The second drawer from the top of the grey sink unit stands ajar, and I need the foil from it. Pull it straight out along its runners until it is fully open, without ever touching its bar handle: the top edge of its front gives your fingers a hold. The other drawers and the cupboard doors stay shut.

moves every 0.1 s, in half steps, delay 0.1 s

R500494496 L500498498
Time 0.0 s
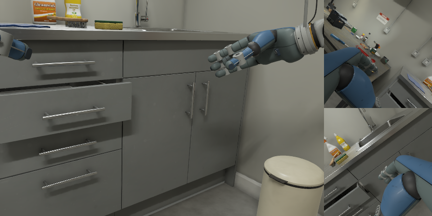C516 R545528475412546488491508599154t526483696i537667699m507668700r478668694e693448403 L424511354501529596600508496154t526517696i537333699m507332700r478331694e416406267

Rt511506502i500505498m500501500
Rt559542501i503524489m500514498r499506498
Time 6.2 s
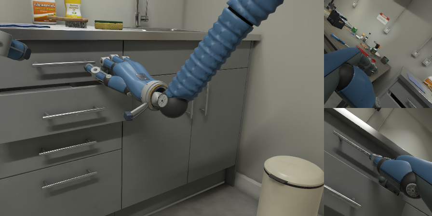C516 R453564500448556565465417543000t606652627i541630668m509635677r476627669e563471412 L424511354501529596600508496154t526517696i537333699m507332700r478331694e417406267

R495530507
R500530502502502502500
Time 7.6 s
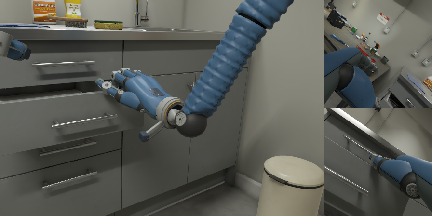C516 R468572481450558564464419546000t606652627i541630668m509635677r477626669e569467416 L424511354502529596600508496154t526517696i537333699m507332700r478331694e416406267

R579496401491498493500
R579496401491500493500e525470513
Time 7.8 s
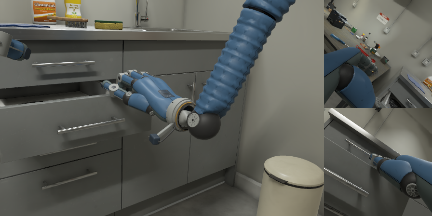C516 R477572470451562562462421548000t606652627i541629667m509635677r477626669e572460418 L424511353502529596600508496154t526517696i537333699m507332700r478331694e416406267

R579496401491500493500e525476511 Le501502504
R579496399491500493500r499499499e523482511 Le502502502
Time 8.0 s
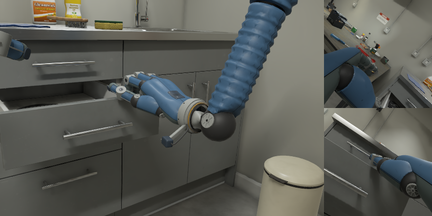C516 R483572461452564560460423550000t606652627i541629667m509635677r477626669e575457419 L424511353501529596600508496154t526517696i537333699m507332700r478331694e416406267

R579496399493500493500
R579496399493500495500
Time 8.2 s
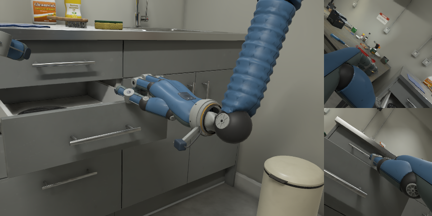C516 R490572453454567559459425552000t606652627i541629667m509635677r476626669e577455420 L424511354502529596600508496154t526517696i537333699m507332700r478331694e417406267

R579496401493500495500
R574496406493500495500
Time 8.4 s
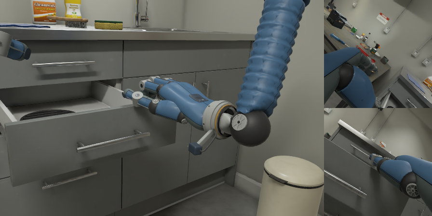C516 R497571444455568557457427554000t606652627i541629667m509635677r476626669e578454420 L424511354502529596600508496154t526517696i537333699m507332700r478331694e417406267

R569496412493500493500
R562496421493500495500r501499500
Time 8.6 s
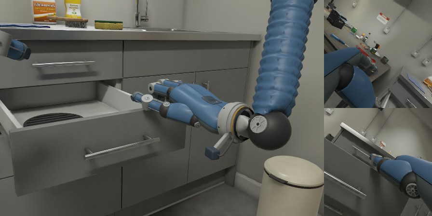C516 R504571435456570556456429555000t606652627i541629667m509635677r476626669e578454421 L424511353501529596600508496154t526517696i537333699m507332700r478331694e417406267

R555496430493500495500e510508503
R548496441495502495500e511510505
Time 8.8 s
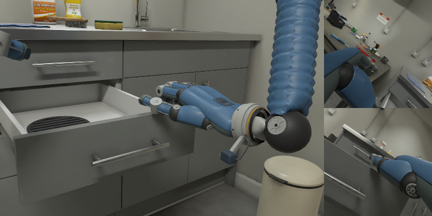C516 R508571430457572554455430556000t606652627i541629667m509635677r476626669e579454421 L424511354501529596600508496154t526517696i537333699m507332700r478331694e417406267

R541498449e505510505
R531498460496500498500
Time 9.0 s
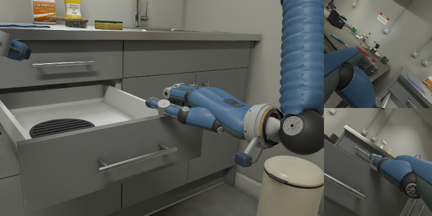C516 R514571423458574553454432558000t606652627i541629667m509635677r477626669e580455421 L424511353501529596600508496154t526517696i537333699m507332700r478331694e416406267

R526500467
R519498474498500498500
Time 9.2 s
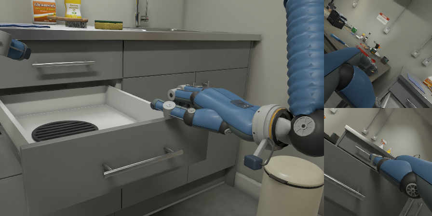C516 R516571420458574552454433558000t606652627i541629667m509635677r477626669e580456421 L424511353501529596600508496154t526517696i537333699m507332700r478331694e416406267

R514498482i500500501
hold
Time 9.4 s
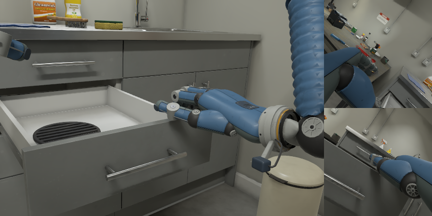C516 R518571418459575552453434559000t606652627i541631668m509635677r477628670e580456421 L424511354501529596600508496154t526517696i537333699m507332700r478331694e416406267

Rr500497499
Ri499497499
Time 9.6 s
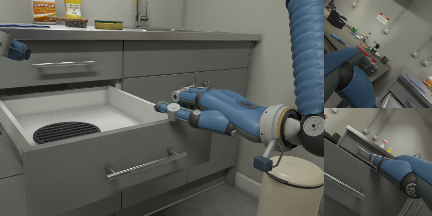C516 R518571418459576551453434559000t606652627i541632668m509635677r477629670e580456421 L424511354501529596600508496154t526517696i537333699m507332700r478331694e416406267

Ri499496499r500495498
hold
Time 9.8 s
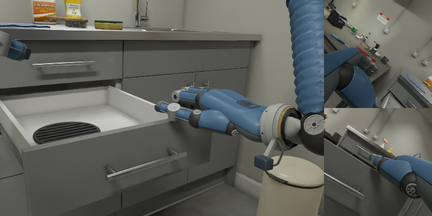C516 R518571418459576551453435559000t606652627i541632668m509635677r476629670e580455421 L424511354501529596600508496154t526517696i537333699m507332700r478331694e416406267

Ri500495498r500494498
hold
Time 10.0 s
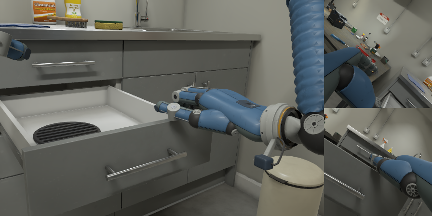C516 R518571418460576551452435559000t606652627i540632668m509635677r476629670e580455421 L424511354501529596600508496154t526517696i537333699m507332700r478331694e416406267

Ri500495498r500494497
Ri500495498r500494497
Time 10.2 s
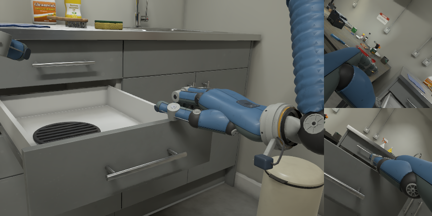C516 R518571418460576551452435559000t606652627i541631668m509635677r476628670e580455421 L424511354501529596600508496154t526517696i537333699m507332700r478331694e416406267

Ri500494498r500493497
hold
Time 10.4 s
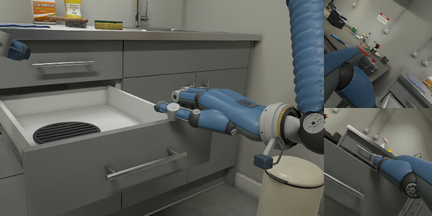C516 R518571418460576551452435559000t606652627i541631667m509635677r476628669e580455421 L424511354501529596600508496154t526517696i537333699m507332700r478331694e416406267

R502496496i501494499
R495492505r501493498
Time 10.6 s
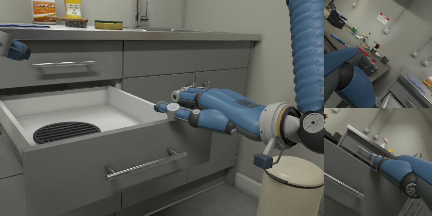C516 R518571418460576550452435559000t606652627i541630667m509635677r476627669e580454421 L424511354501529596600508496154t526517696i537333699m507332700r478331694e416406267

R493476507
R493456507
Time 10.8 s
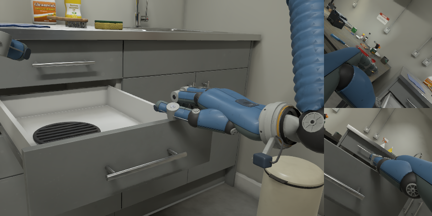C516 R517571418460576550452436560000t606652627i541628667m509635677r476625668e580454421 L424511354501529596600508496154t526517696i537333699m507332700r478331694e416406267

R497430508r500498499
R501412510i500501500r500500499
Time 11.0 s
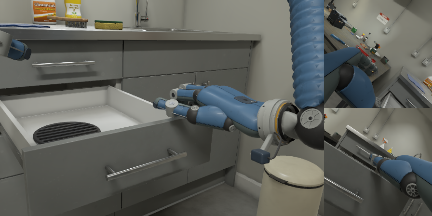C516 R517567419460576551453435559000t606652627i542625667m509635677r477622668e582449421 L424511354501529596600508496154t526517696i537333699m507332700r478331694e416406267

R508400519i499503501r500501500
R517396526i499504501r500504501e559394499
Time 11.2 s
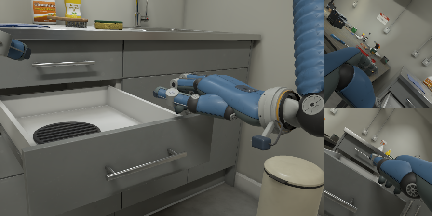C516 R517561420459576551453434559000t606652627i542625666m509635677r477621667e583445421 L424511354501529596600508496154t526517696i537333699m507332700r478331694e416406267

R531402540r500504502
R546410548i500502500
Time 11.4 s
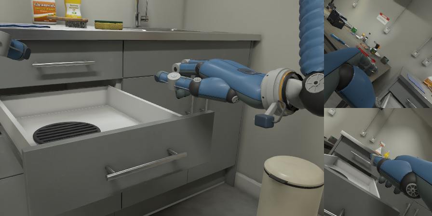C516 R518550423459575552453434559000t606652627i541628667m509635677r477624668e590431421 L424511354501529596600508496154t526517696i537333699m507332700r478331694e417406267

R561426558
R570440565
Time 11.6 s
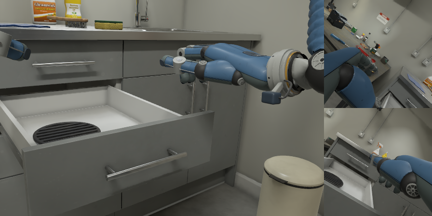C516 R521544426460576552453434559000t606652627i541629667m509635677r477625669e594426421 L424511354501529596600508496154t526517696i537333699m507332700r478331694e417406267

R574460566
R573474562
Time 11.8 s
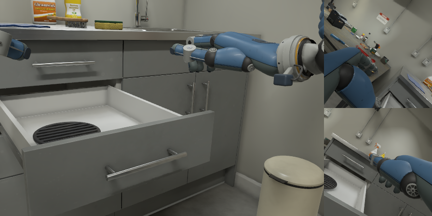C516 R528538433459575551453434559000t606652627i541629667m509635677r477626669e608415420 L424511354502529596600508496154t526517696i537333699m507332700r478331694e417406267

R562486550500502500500
R550492538
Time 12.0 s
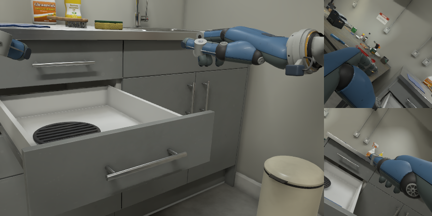C516 R535536438458575551453434559000t606652627i541629667m509635677r477626669e614412419 L424511354502529596600508496154t526517696i537333699m507332700r478331694e417406267

R529494524e530494500
hold
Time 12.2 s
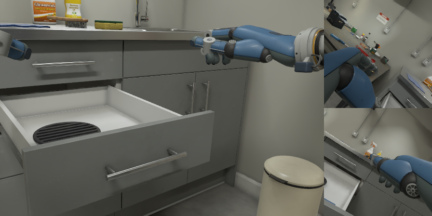C516 R538536441458575551453434559000t606652627i541629667m509635677r477626669e617411418 L424511354502529596600508496154t526517696i537333699m507332700r478331694e417406267

hold
hold
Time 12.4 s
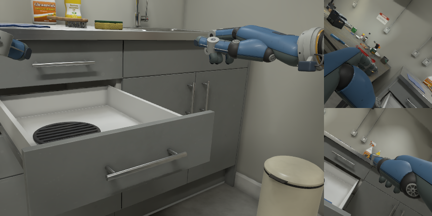C516 R540535443459575551453434559000t606652627i541629667m509635677r477626669e619410419 L424511354501529596600508496154t526517696i537333699m507332700r478331694e417406267

hold
hold
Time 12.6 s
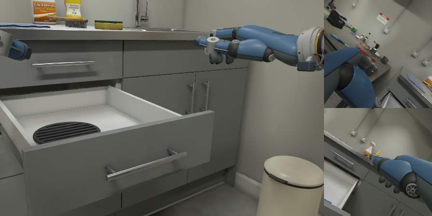C516 R540535443459575551453434559000t606652627i541629667m509635677r477626669e619411419 L424511354501529596600508496154t526517696i537333699m507332700r478331694e417406267

hold
R499496496
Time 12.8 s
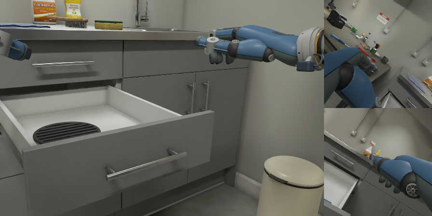C516 R540535443459575552453434559000t606652627i541629667m509635677r477626669e619411419 L424511354501529596600508496154t526517696i537333699m507332700r478331694e417406267

hold
hold
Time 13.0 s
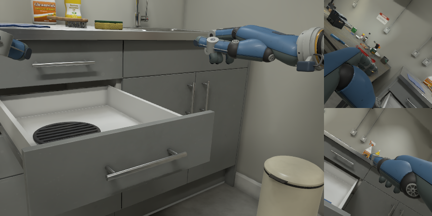C516 R539535442459575551453434559000t606652627i541629667m509635677r477626669e618411419 L424511354501529596600508496154t526517696i537333699m507332700r478331694e417406267

hold
hold
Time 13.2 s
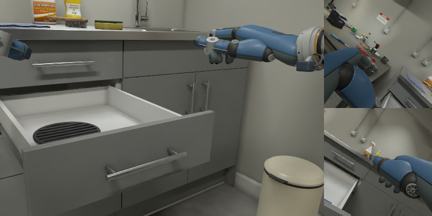C516 R539535442459575552453434559000t606652627i541629667m509635677r477626669e618411419 L424511354501529596600508496154t526517696i537333699m507332700r478331694e417406267

hold
hold
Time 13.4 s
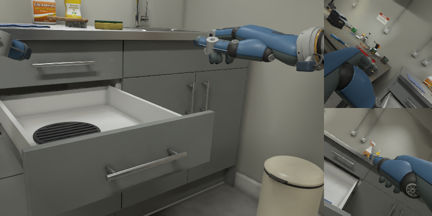C516 R539535442459575552453434559000t606652627i541629667m509635677r477626669e618411419 L424511354501529596600508496154t526517696i537333699m507332700r478331694e417406267

hold
hold
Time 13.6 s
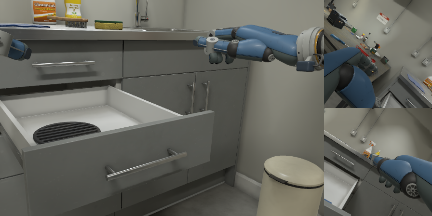C516 R539535442459575552453434559000t606652627i541629667m509635677r477626669e618411419 L424511354501529596600508496154t526517696i537333699m507332700r478331694e417406267

hold
hold
